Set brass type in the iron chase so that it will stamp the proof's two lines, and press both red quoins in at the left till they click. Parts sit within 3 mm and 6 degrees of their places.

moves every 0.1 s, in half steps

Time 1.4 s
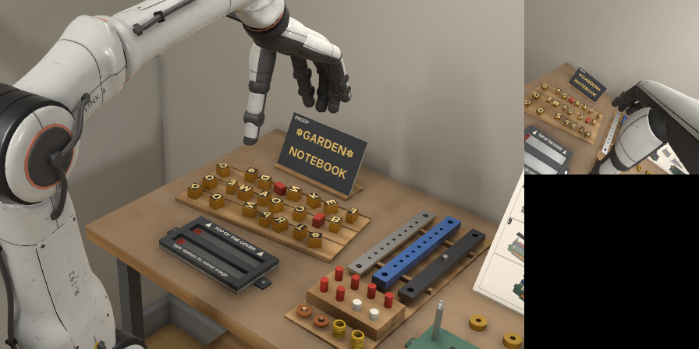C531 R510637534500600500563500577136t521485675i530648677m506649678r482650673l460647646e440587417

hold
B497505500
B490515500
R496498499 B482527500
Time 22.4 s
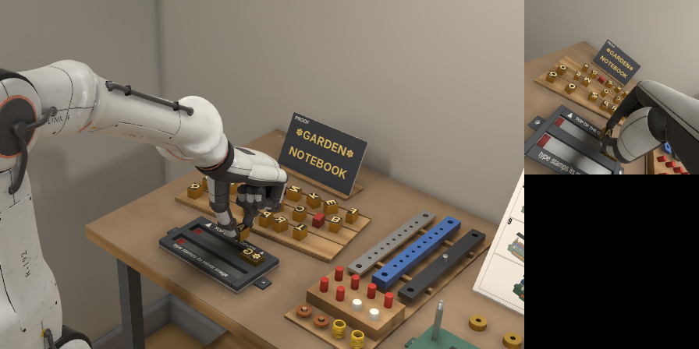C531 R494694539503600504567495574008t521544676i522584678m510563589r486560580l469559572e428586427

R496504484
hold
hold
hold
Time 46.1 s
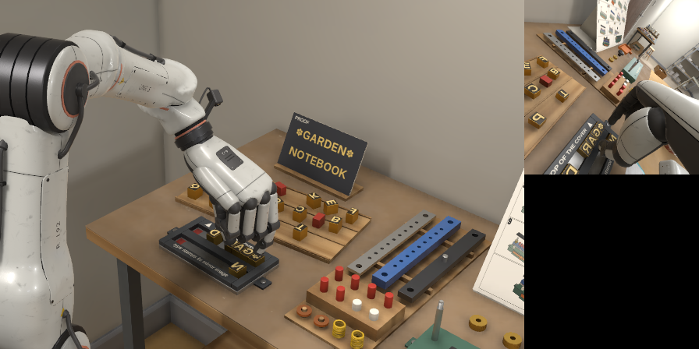C531 R496695531503600498587497451019t522537677i521596678m510560599r486556589l469556580e437588453

R536492605499422499500r500501505
R537496609501418499500m500500503r500500503
R537498609503418500500m500501502r500500502l500500501
R537502609504416501500m500501502l500500501
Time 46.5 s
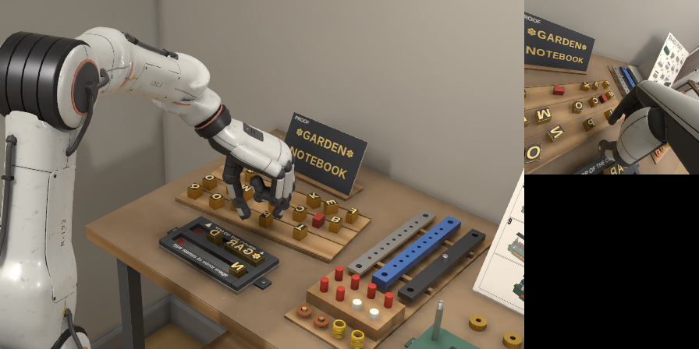C531 R504694556503600498599498510019t522537677i522597678m509559603r486557593l470556584e439590458

R537504607506418500500m500501502
R532506587507434499500m500502502
R525504563507452499500
R514500531507474499500m499502502
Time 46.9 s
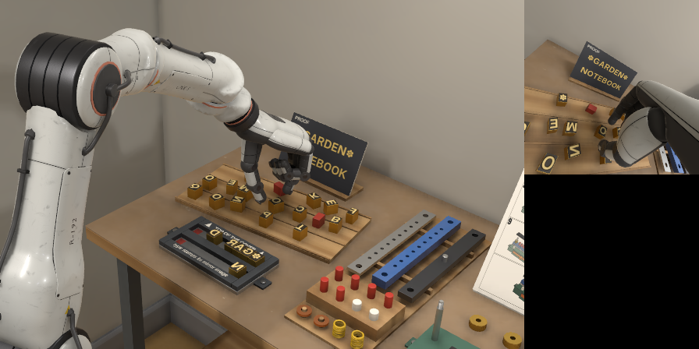C531 R510696573503600500585498552020t522537677i522597678m509561605r486557594l470556585e444592463

R506498509
R501496499
hold
hold
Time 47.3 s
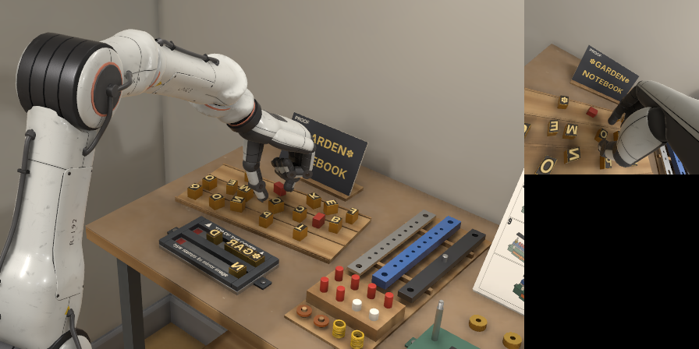C531 R510696574503600502585497553020t522537677i522597678m508562605r486557594l470556585e444592463

hold
hold
R501510499t500505500i500495500
R503522500503500500500
R503528500i500495500
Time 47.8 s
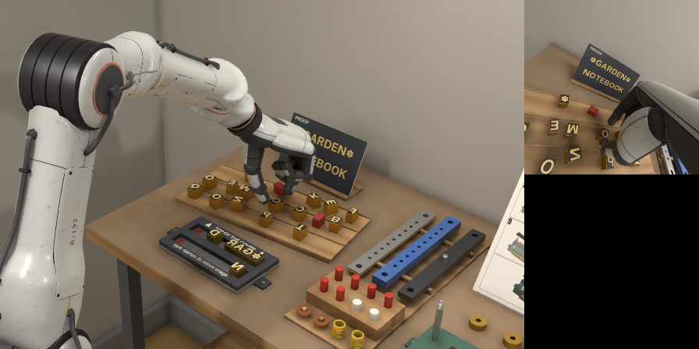C531 R510698574503600503585496553015t522541677i522593678m508562606r486557594l470556585e445593464

R500520500t500504500i501495500
R499512499t500504500i501495500
Ri501494500
Rt499499500i500495500
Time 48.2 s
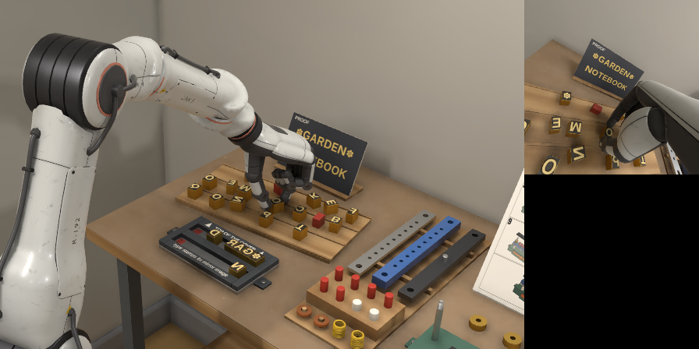C531 R510702574503600503585496553009t522544677i523588678m508562606r486557594l470556585e445593465

Rt499500500i499499500
Rt500505498i500495498m500500499r500500499l501500499
Rt501511497i500492497m501499495r500500496l501500496
R500496497t501514496i501488496
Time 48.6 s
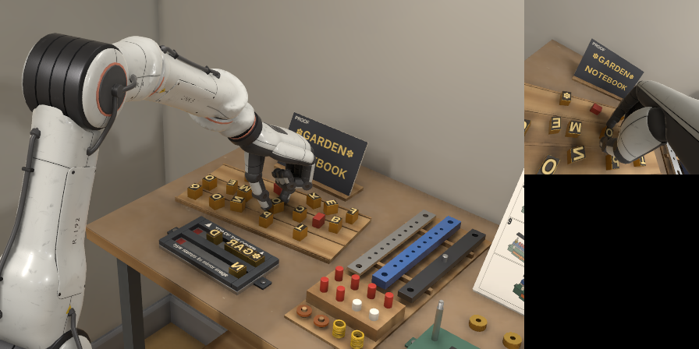C531 R510702574503600503585496553008t521545676i522586678m509562604r486557593l470556583e445593465

R500488497t501513497m500500495r500500496l501501496
R500466497m500500495r500500496l501501496
R499446493r500500496
R486454469497496500500m500500496r500501496l500501497
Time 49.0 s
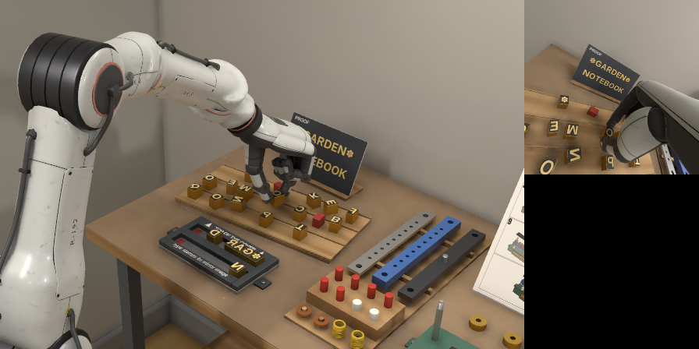C531 R510696574503600503585496553007t521546676i522586678m509562598r486557587l470557578e444592463

R472476440497490500500m500500496r500501496l500501497
R460490416499486501500
R454492402500484500500m500500496r499501496l500501497
R452496396500484500500m500500496l500501497
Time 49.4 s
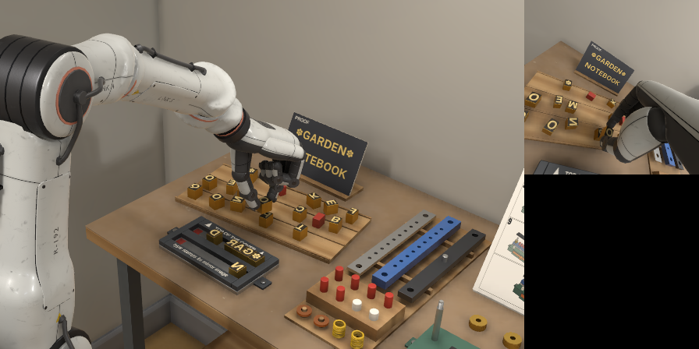C531 R503692557503600503579496561007t521546676i522586678m509562594r486558583l470558575e437587446

R450502395499482501500
R452506396497482503500m500501497r500502498l500501498
R453508398497484503500
R461510415497486503500
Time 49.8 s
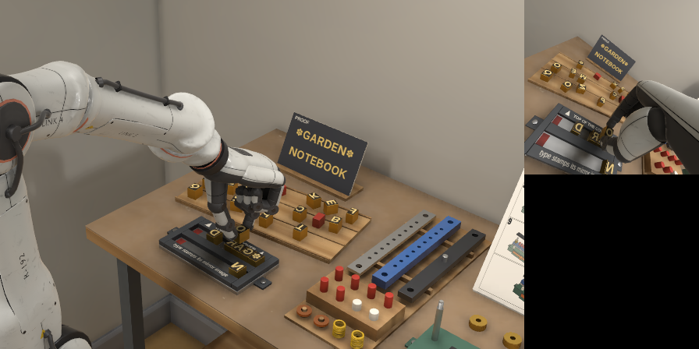C531 R494693538504600503572495569007t521546676i522586678m510563590r486559580l469559572e426586424

R470510435497490503500m500501499r499502499
R483506466499494501500
hold
R500500500
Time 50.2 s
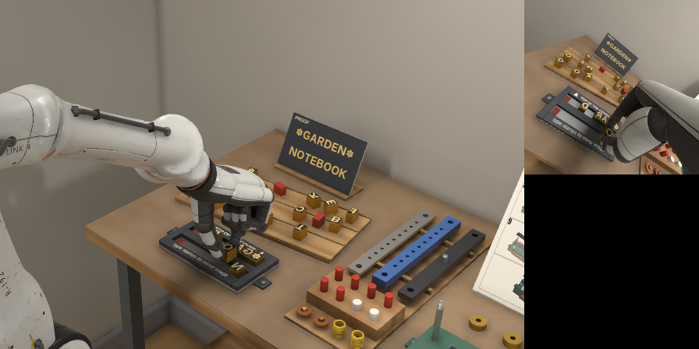C531 R488695526503600504567495574008t521546676i522586678m510564589r485561579l469560572e420588415

R500500500497500503500
hold
hold
hold
hold
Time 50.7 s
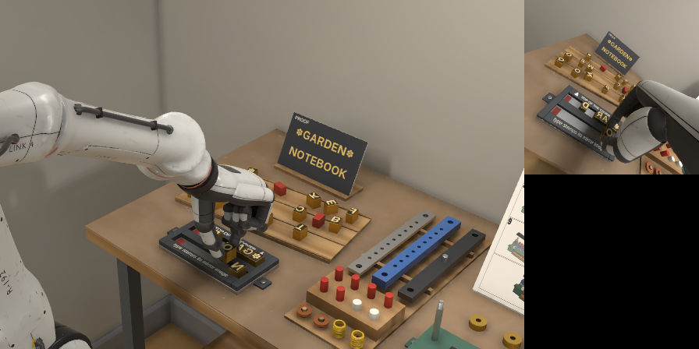C531 R488695526502600502567497574008t521546676i522586678m510564589r485561579l469560572e421588416

R500506500
R497514500501500499500
R497518500
R499516499
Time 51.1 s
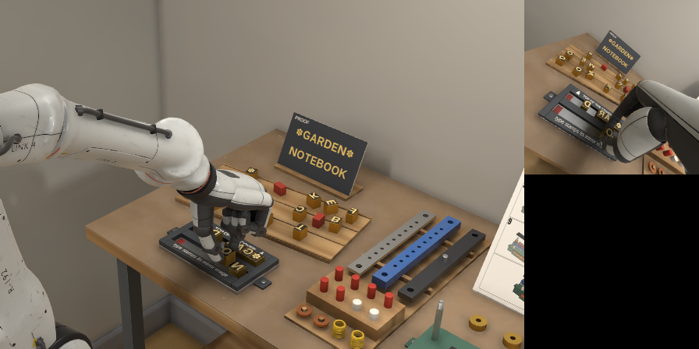C531 R488697527503600503567496574008t521546676i522586678m510564589r485561579l469560572e422588417

R501514499
R503512497
R504506496
R506502492
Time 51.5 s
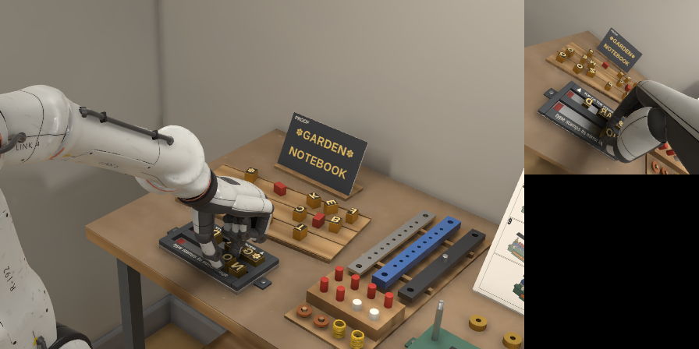C531 R488700526503600503567496574008t521546676i522586678m510564589r485561579l469560572e422587418

R506500494
hold
hold
hold
R501502496t500506499i501494499
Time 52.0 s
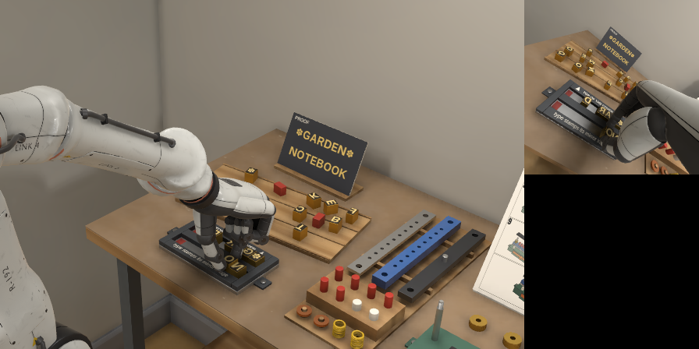C531 R489700526503600503567496574008t521546676i522586678m510564589r485561579l469560572e422587418

R503506494t501500500i500499500
Rt500499500i500501500
Rt500498500i500501500
R500500497t500497500i500501499
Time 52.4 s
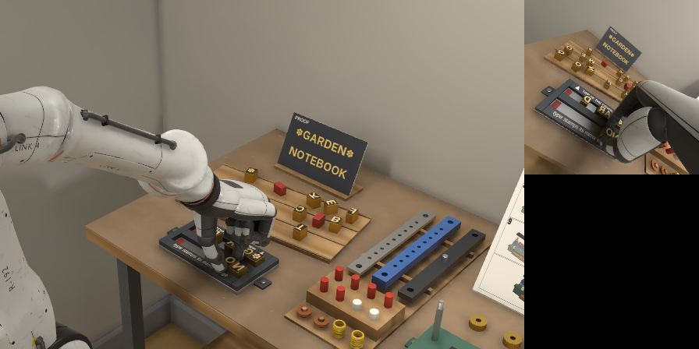C531 R489701525503600503567496574009t522545676i522588678m510564589r485561579l469560572e422587419

R500494497t500496500i500502499
R500478497t499491500i499508499m500498506r500498505l501498505
R504464501t500494500i499509500m500499506l500498505
R527468522500498500500i499506500m499498511r500497510l501497508
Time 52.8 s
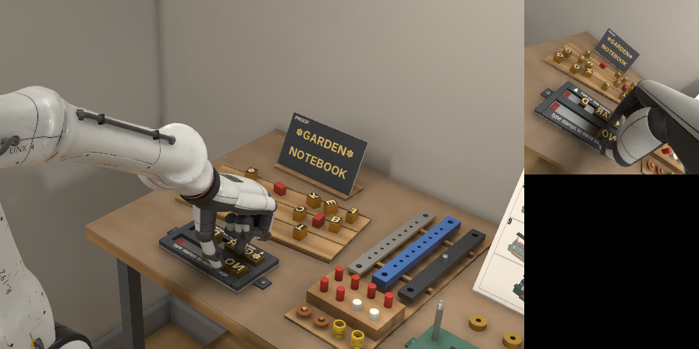C531 R490697525503600503567496574020t521538676i521595677m510563593r486559583l469558575e421588416

R552482542i500501500m499500507l500499505
R573492560499496501500i500499500m499501506r500500505l500500504
R584494569500494500500m500500503r500500503l501500502
R590498572501494499500m500500503r500500503l501500502
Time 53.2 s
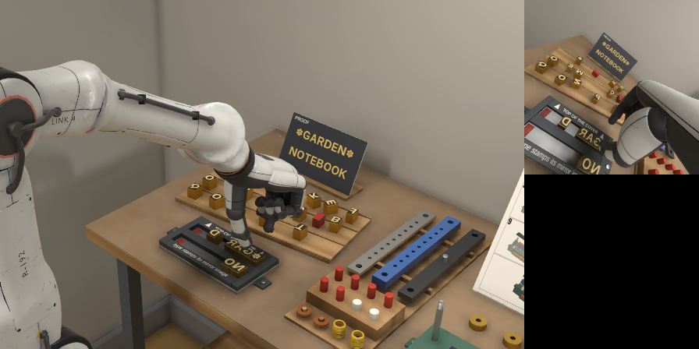C531 R501694535502600502565497576021t521537676i521597678m509562600r486558590l469557581e430586432

R587504569501496499500m500500503l501500502
R574508559501496499500m500500503r500499502l500500502
R555510544m500500503
R531504523l501499501
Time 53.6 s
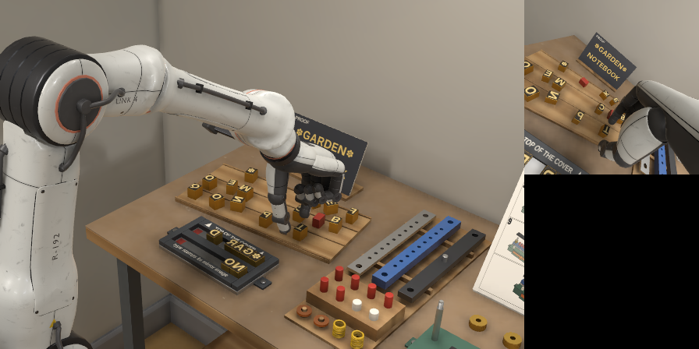C531 R519696550501600501562499578021t521537676i521597678m509561604r486557593l469556584e443588448

R510500507l501499501
hold
hold
hold
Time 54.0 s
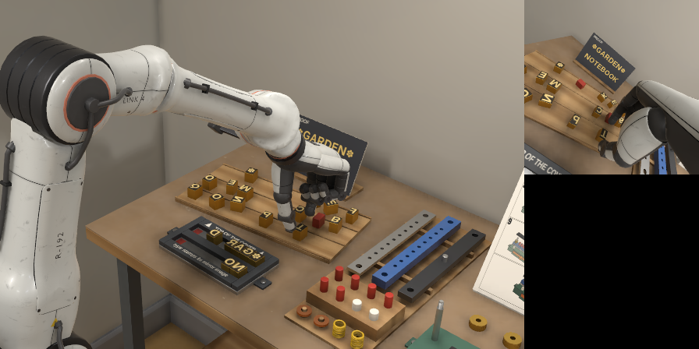C531 R521696551502600502562497578021t521537676i521597678m509561605r486557594l470555584e444588449

R501510499503500500500t500502500i500499500
R503520500t500504500i500496500
R501524501503500500500
R500520500t500504500i500496500
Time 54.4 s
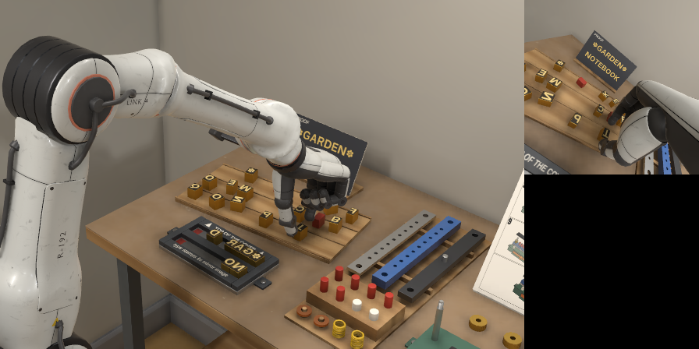C531 R521699552502600503562496578017t522540676i522595678m509561605r486557594l470555584e445589450

R500512497t500503500i500496500
R500504497t500503500i500496500
R500500500t500503500i500496500
Rt500503500i500496500
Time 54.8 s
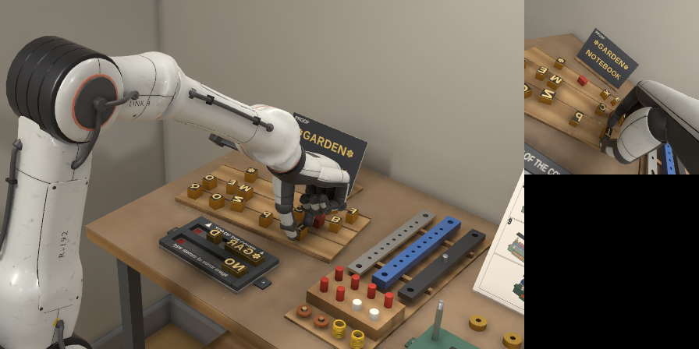C531 R521702552502600504562496578011t522544676i522590678m509562605r486557594l470555584e446589450

Rt499503500i500496500
Rt499504500i500495500
R500494497t500501500i500498500
R500488497t501506498i501494498m500500498r500501498l500500498
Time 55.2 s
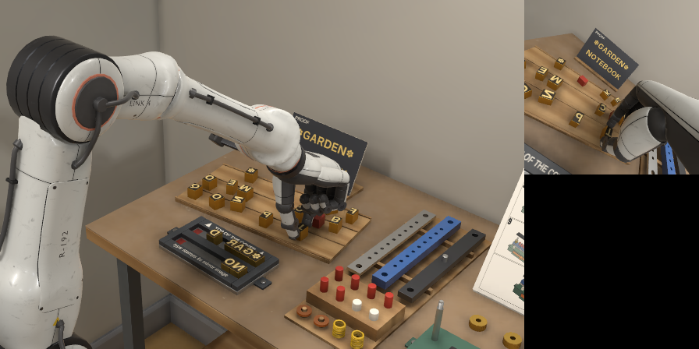C531 R521701552502600504562496578008t521545677i522588679m509562605r486557594l470555584e446589450

R499468499t502510497i502490497m500499495r500500496l501500496
R499450499t502512496i502489496r500500496l501501496
R496458496499508501500t501513497i501488497m500500495r500500496l501501496
R492482494497518500500t501512497m500500495r500500496l501501496
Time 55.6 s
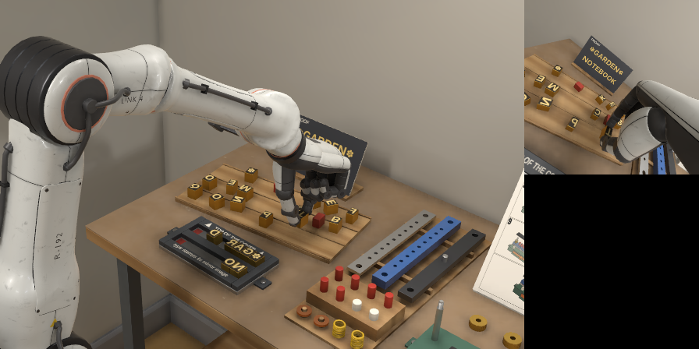C531 R521694552502600504564496577006t522546676i522586678m509561600r486557589l470556580e443588448

R489496494497524500500r500501496
R487498493499528499500m500500496r500501496l500501497
R485496490500534500500m500500496r500501496l500501497
R483494488500540500500
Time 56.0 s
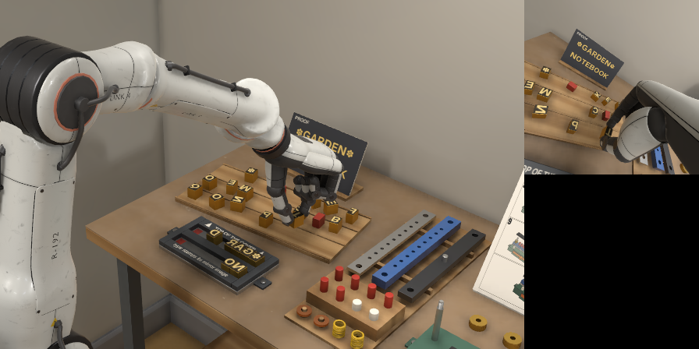C531 R519694551502600503577497564006t522546676i522586678m509562596r486558585l470557576e440587447

R480496486499550499500m500500496r500501496l500501497
R478496486499558499500
R473496484499568499500m500501497r499502498l500501498
R469496480497578500500
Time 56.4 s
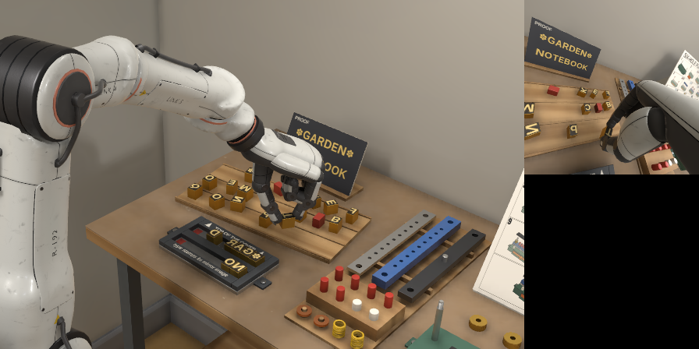C531 R514692547503600502597496522006t522546676i522586678m509562591r486559581l469559573e439588448

R465498478497586500500m500502498r499502499l500501499
R464498477496590501500
R464500477496590501500
R462502478497590503500
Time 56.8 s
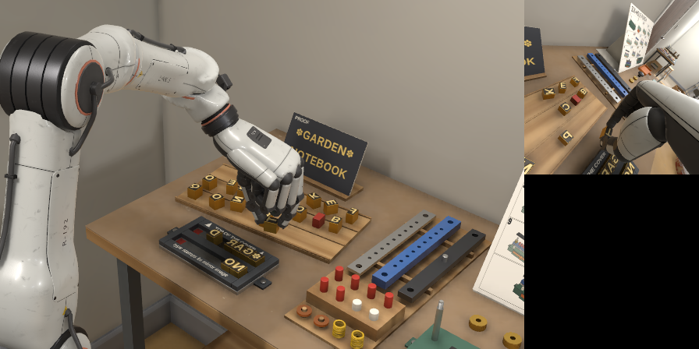C531 R507692543504600500594496465007t522546676i522586678m510564589r485560580l469560572e440591461

R462504478497590503500
R464504477497592503500
R464504477497590506500
R465506476497590506500
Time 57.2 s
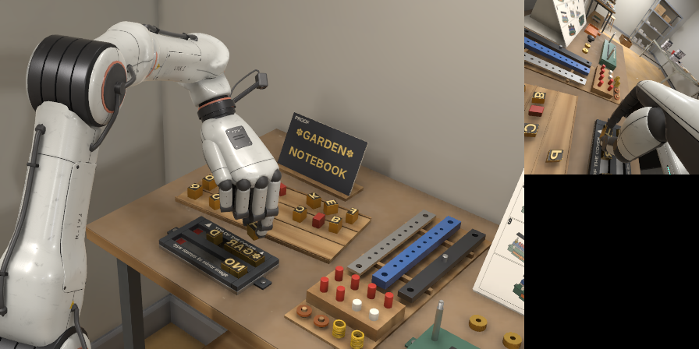C531 R499692538503600498544497410007t522546676i522586678m510564589r485560580l469560572e445597474

R464506474499592504500
R462506476500590503500
R462506476501590504500
R465508476500590506500
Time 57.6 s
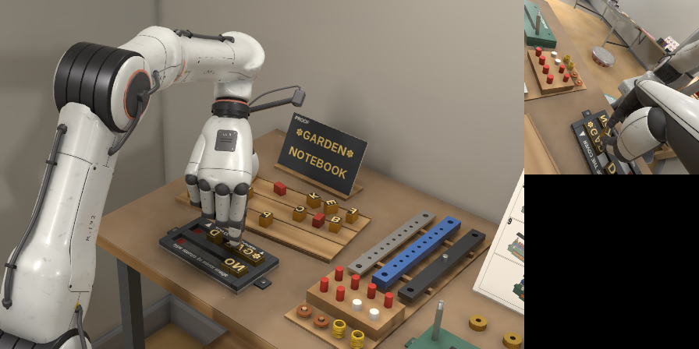C531 R491693533502600497477497403007t522546676i522586678m510564589r485560580l469560572e452601478

R469506477500580506500
R473506481501564504500
R482502487501544504500
R492500494
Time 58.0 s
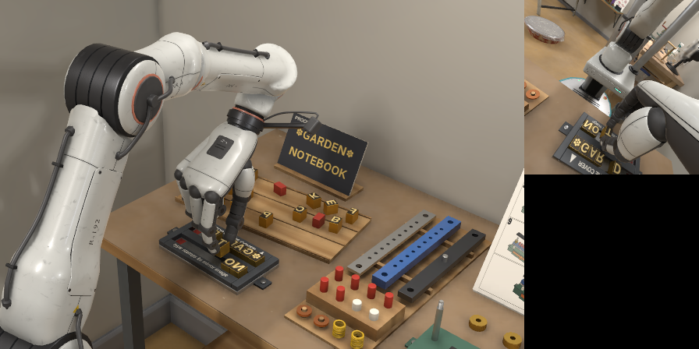C531 R486695529499600496434496425007t522546676i522586678m510564589r485560580l469560572e455600475

R497498497503504503500
hold
hold
hold
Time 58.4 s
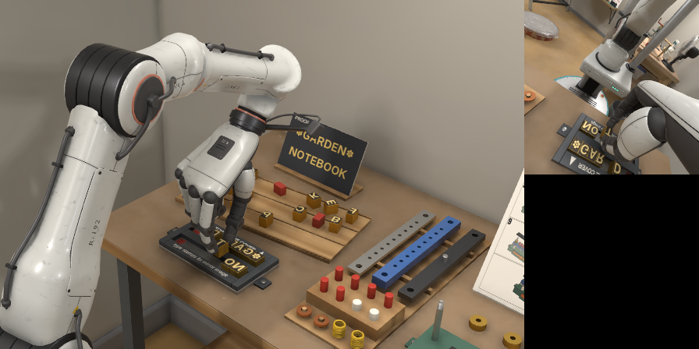C531 R485695529498600497432497426007t522546676i522586678m510564589r485560580l469560572e455600474

R501508496499498504500
R504516496497498506500
R504518496
R503516497
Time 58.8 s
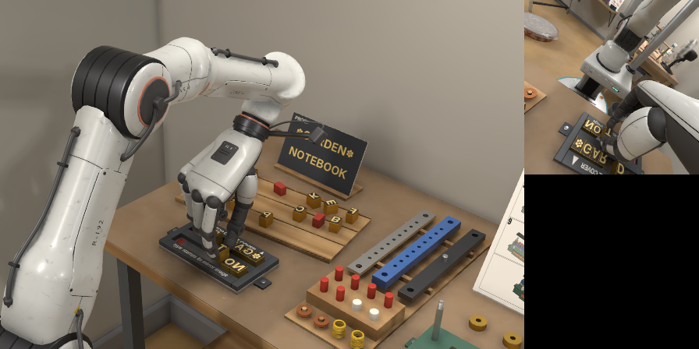C531 R486698529495600496433494426007t522546676i522586678m510564589r485560580l469560572e457602476

R500514497
R500512497
hold
hold
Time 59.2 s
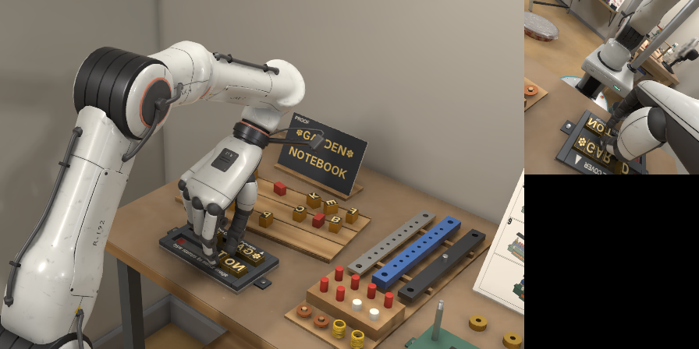C531 R486700528495600496433494426007t522547676i522586678m510564589r485560580l469560572e457602476

hold
R503502494t501506499i501494498
R504506493t500501500i500499500
R506504494t500499500i500501500
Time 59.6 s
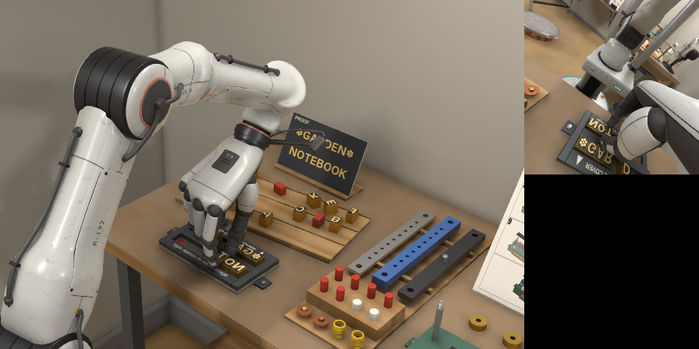C531 R486701528495600496433494426007t521547676i522588679m510564589r485560580l469560572e457602476

Rt501497500i500501500
R501500496t501496500i500501499
R500494497t502495500i500501499
R500478497t502488501i500507499m500499506r500499502l501498504
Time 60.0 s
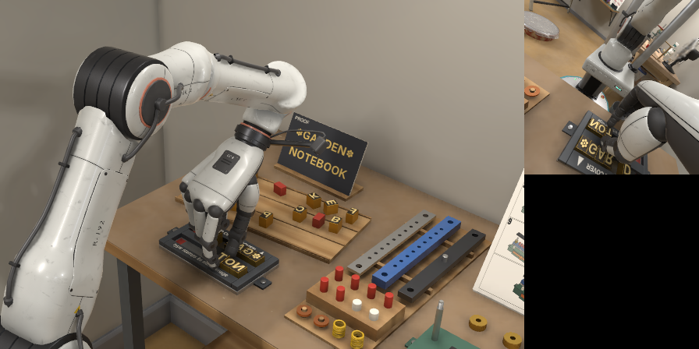C531 R487701528495600496433494426010t521546676i522590678m510564589r485560580l469560572e457602476

R503464500500496500500t501487501r500497509l500498504
R515470513501476499500i499505500m499498511l501497508
R529486527503452497500t500499500i500501500m499500506r500499504l500499505
R542496540503430497500m499502505r500500503l501500505
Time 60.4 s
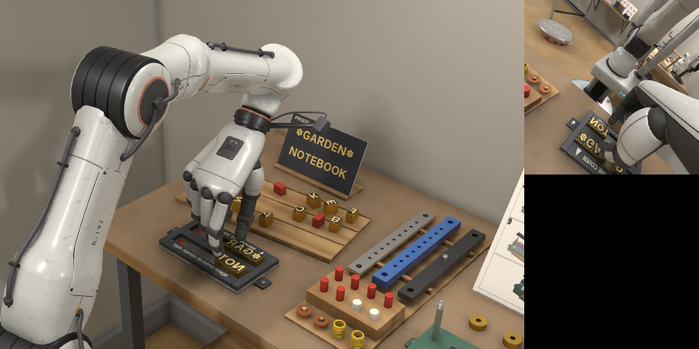C531 R490695531497600497447496415024t522534676i521597678m509562599r486557588l469556579e456602477

R550494546501418499500t500503500i500499500m500500503r500500503l501500502
R553494549499414499500m500500503l501500502
R553494549500414497500m500500503r500500503l500500502
R553496549500414497500m500500503r500500503l500500502
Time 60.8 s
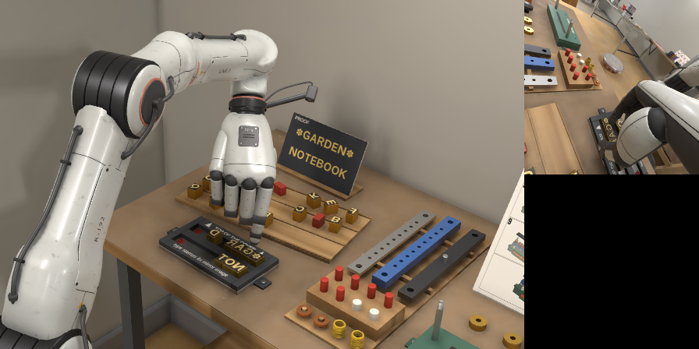C531 R501694541498600496507497400021t522537676i522597678m509562602r486557591l469557582e454606484

R555496547500414497500
R556498549501414496500m500499502l501499501
R553498549503414497500l501499501
R553498549503416497500m500500501
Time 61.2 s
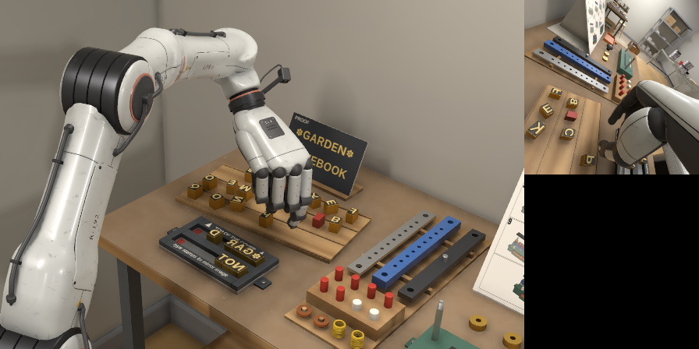C531 R512694551501600496559496419021t522537676i522597678m509562605r486557593l469556584e451604483

R555500547503414497500
R555502547504414499500
R552502547504416499500
R552502547504414499500
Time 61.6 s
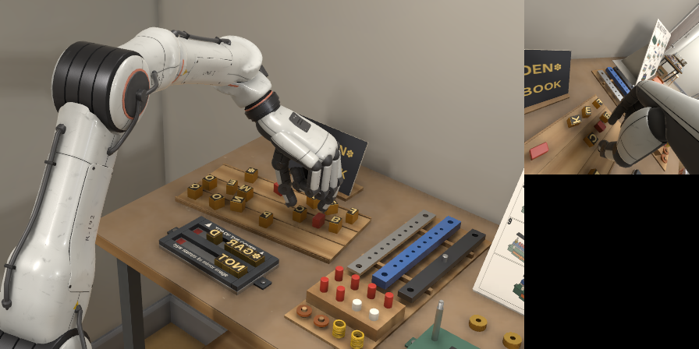C531 R526695563502600497598497478021t522537676i522597678m509562605r486557594l470556584e451600477

R553502546506416497500
R546502539506428497500
R534502529506444500500
R520500517506468500500
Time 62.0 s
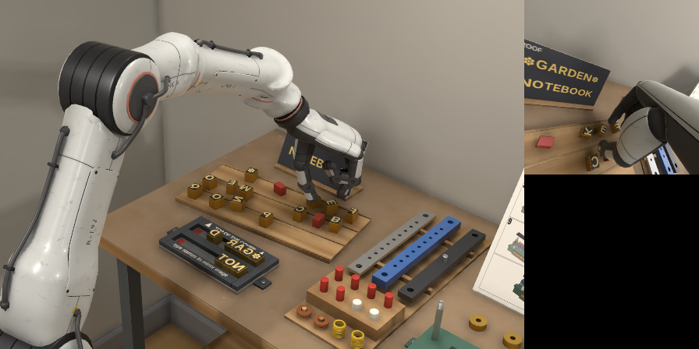C531 R535696572502600499595498531021t522537676i522597678m509562605r486557594l470556584e454599473

hold
hold
hold
R500498497
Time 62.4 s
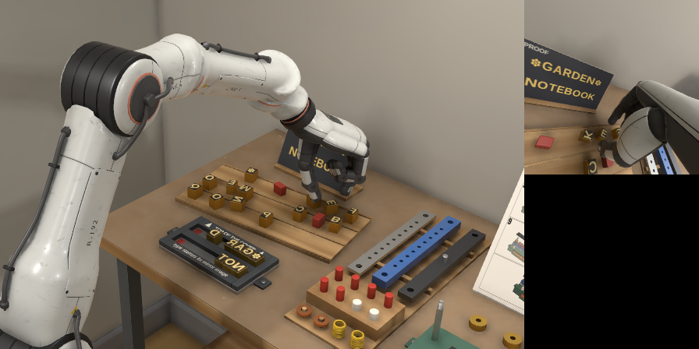C531 R536696573503600501594497535021t522537676i522597678m509562605r486557594l470556584e455599472

R500498497501500499500
hold
hold
R503510500500502500500t500502500i500498500
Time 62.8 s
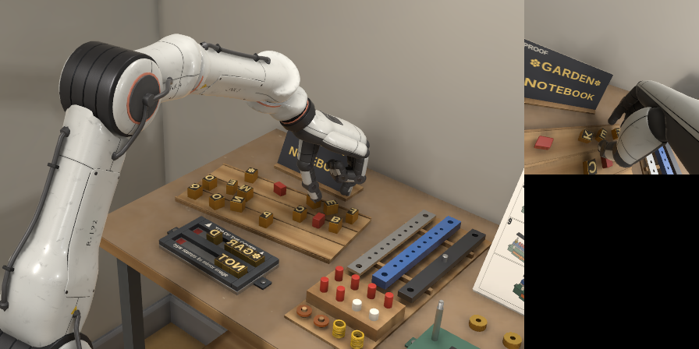C531 R536696573503600501594496535021t522537676i522597678m509562605r486557594l470556584e454598471

R504522501501502501500t500504500i500495500
R503526500501502501500
R500520497t500504500i500495500
R499512499t499504500i500495500
